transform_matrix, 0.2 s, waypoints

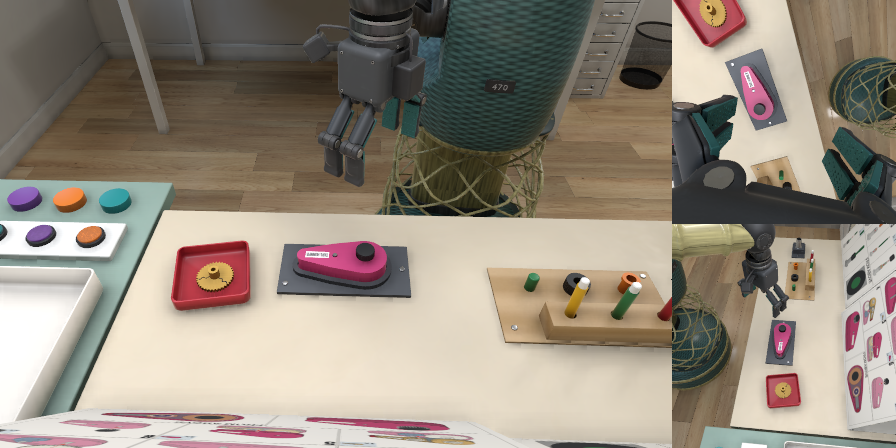R 675 -221 965, 0 0 -100, -89 46 0, 112. Camera 1164 -184 1311, -71 -12 -69, -17 99 -1
matrix: -0.461 -0.887 -0.003 0.675 -0.887 0.461 0.004 -0.221 -0.002 0.005 -1.000 0.965; gripper: 0.112

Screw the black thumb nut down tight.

done
